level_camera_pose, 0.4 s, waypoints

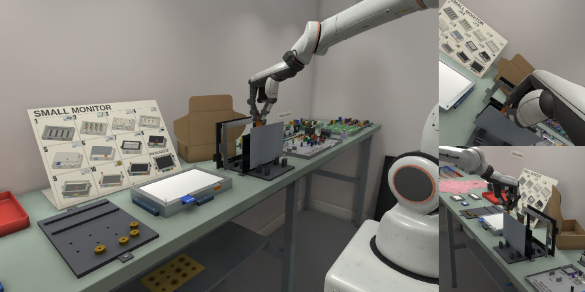R 135 124 890, -12 99 11, -72 -16 68, 0, tips 21 57 176, 34 73 178, 9 74 177, -14 57 87, -30 57 78. Base. Camera 339, 0 25 97, 100 2 0
R534531473488599511428484568000t500500500i500500500m500500500r500500500l500500500 B500500500

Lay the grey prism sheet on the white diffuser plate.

R534514465499598518416489553000t503528488i496486494m499488494r500501494l500501496
